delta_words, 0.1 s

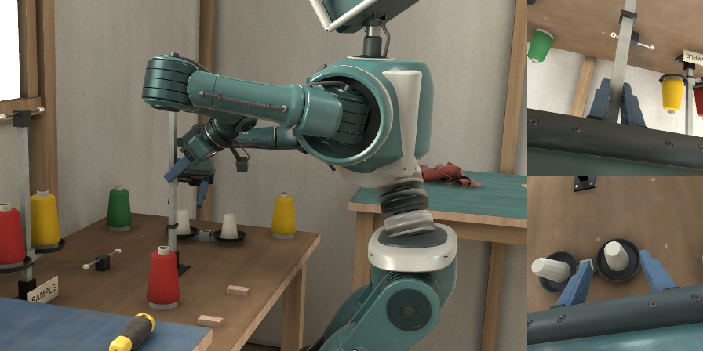R -186 462 1870, -13 71 -69, -98 0 18, 66. L -186 331 1579, -70 69 20, -27 0 -96, 16. Base. Camera 550, 1 20 98, 100 -4 0

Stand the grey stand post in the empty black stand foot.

R right 0 L down 4 tipaway 0 close 16
